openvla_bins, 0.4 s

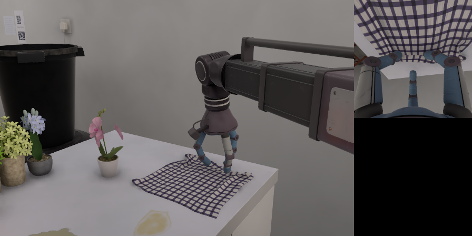R 114 110 897, 11 92 38, -26 -34 90, 55, tips 0 -35 147, 31 18 146, -30 18 147. Camera 1367, 0 -96 -28

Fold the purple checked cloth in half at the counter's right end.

128 135 130 128 128 128 98 128 128 128 128 128 128 128 128 128
